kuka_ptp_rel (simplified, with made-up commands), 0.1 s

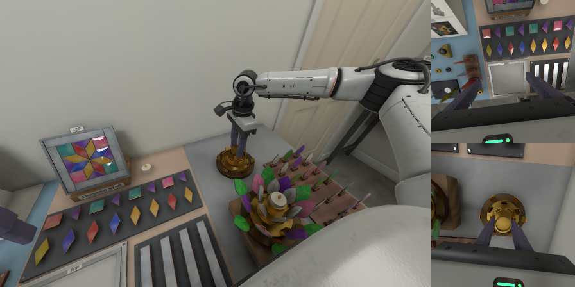R joints 106 54 -110 97 -81 82 -42, 482 -299 80, 0 0 -100, 99 -12 0, 44. L joints 119 64 -93 120 -66 103 -121, 350 270 219, 0 0 -100, 0 -100 0, 128. Torso joints 308. Base. Camera 145 -37 477, 67 -33 -66, -44 -90 0

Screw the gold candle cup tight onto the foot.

R: PTP_REL {A1 0.01, A2 -0.01, A3 0.01, A4 0.04, A5 -0.04, A6 0.00, A7 11.05}
R: GRIP(38.5)
